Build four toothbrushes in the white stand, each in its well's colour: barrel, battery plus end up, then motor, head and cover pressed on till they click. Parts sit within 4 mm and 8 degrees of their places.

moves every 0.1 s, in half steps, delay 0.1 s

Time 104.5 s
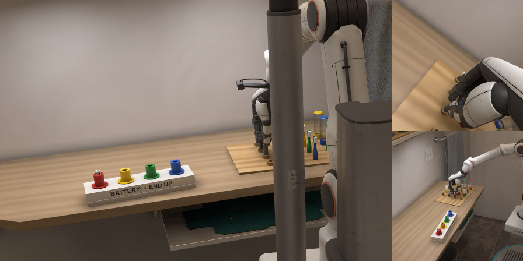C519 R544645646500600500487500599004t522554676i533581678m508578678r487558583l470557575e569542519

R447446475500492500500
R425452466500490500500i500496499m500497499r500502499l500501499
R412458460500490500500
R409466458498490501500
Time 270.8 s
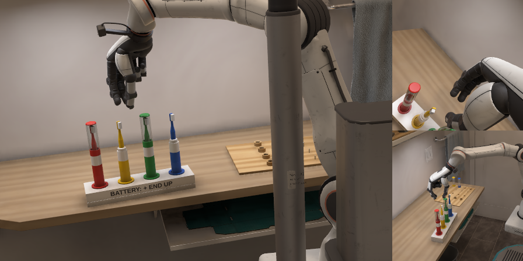C519 R451598610496600498453500588035t522538676i534595678m509594678r486558593l470556584e550544515

R597508546501516497500
R599510545501516497500
R597512546501518497500
R600514547500518496500
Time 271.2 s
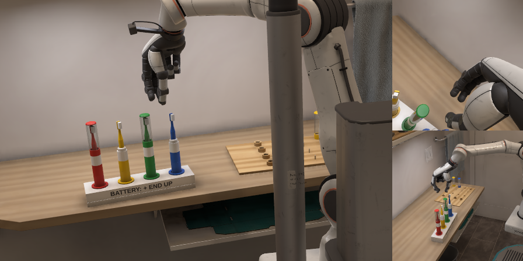C519 R472600621497600498464500593035t522538676i534595678m509594678r486557594l470556584e558541513

R597514546501518497500
R597512546501518497500
R599514545501518497500
R600514547501518497500
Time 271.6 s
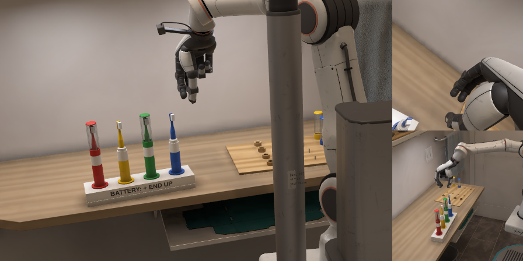C519 R493604631497600499478501597035t522538676i534595678m509594678r486557594l470556584e562541513

R600516547501518497500
R597516546501518497500
R597516546501518497500
R597516546501518497500
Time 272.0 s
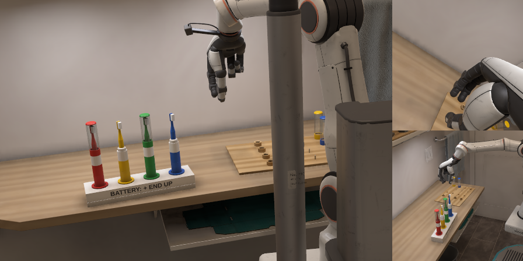C519 R515608642498600499491501600035t522538676i534595678m509594678r486557594l470556584e564541514

R596516547501516497500
R597518546501518497500
R595518545501518497500
R597518546503518497500
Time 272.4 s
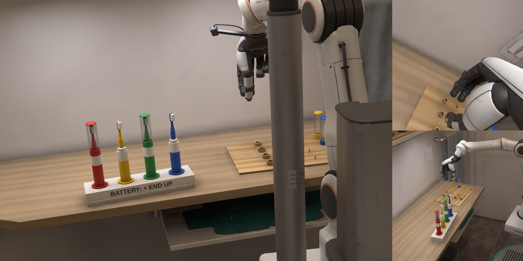C519 R538612653498600498506502600035t522538676i534595678m509594678r486557594l470556584e567542521

R597516546503516497500
R595518545502516499500
R597520546502518499500
R597520546501518497500
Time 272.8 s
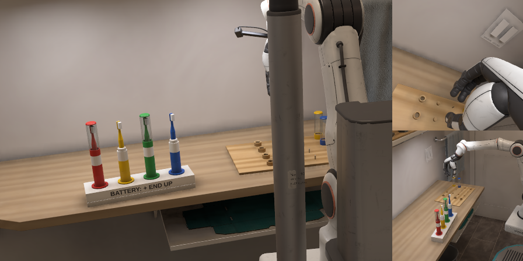C519 R557616663498600499517501599035t522538676i534595678m509594678r486557594l470556584e569544527

R595520545503518497500
R592524544503518497500
R589530543501516497500
R581542538501514497500
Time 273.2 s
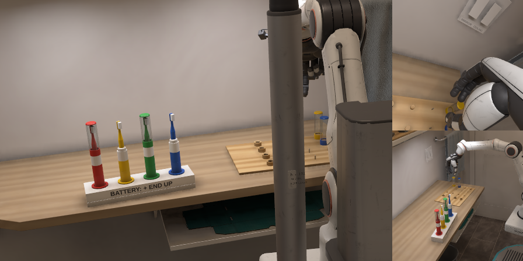C519 R578621673499600499530501595035t522538676i534595678m509594678r486557594l470556584e573549537

R564550530504512498500
R536544517504508498500
R513536505
R500520500
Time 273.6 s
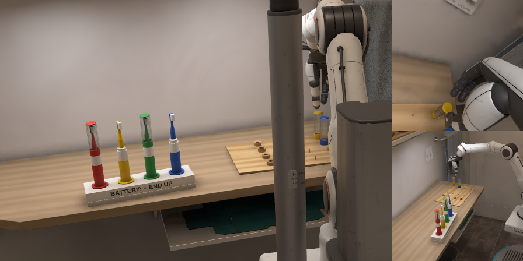C519 R592632680499600499539501592035t522538676i534595678m509594678r486557594l470556584e577554546

hold
R499496498
hold
hold
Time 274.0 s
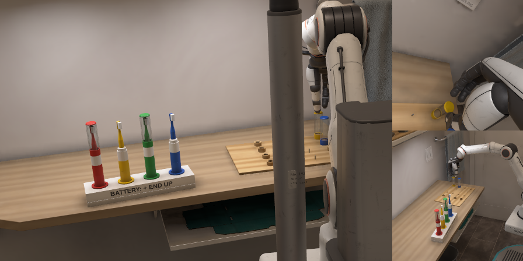C519 R592634680500600500538500592035t522538676i534595678m509594678r486557594l470556584e577554545

R499498498
R497498499
R497498497
hold
hold
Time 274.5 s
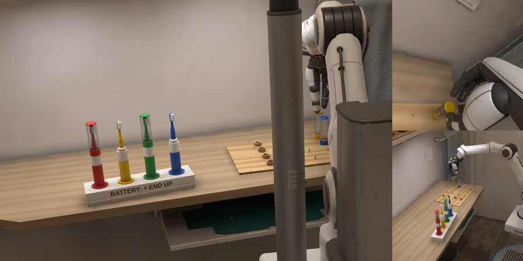C519 R592634680500600500539500592035t522538676i534595678m509594678r486557594l470556584e576554545

hold
R500514500
R498528501t500502501i500497500m500497500
R499534498t500504501i500494500m500494500
R499526498t500504500
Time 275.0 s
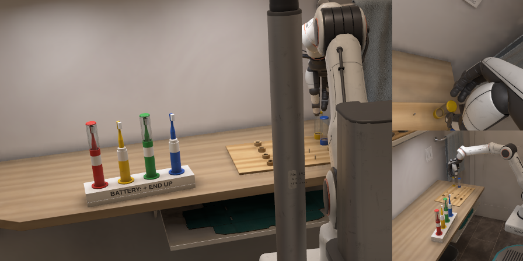C519 R591638681500600500538500592032t522539677i534593678m509593678r486557594l470556584e576555546

R501514497t500506500i500494500m500494500
Rt500506500i500494500m500494500
Ri500494500m500494500
Rt500503499i499498499m500498499
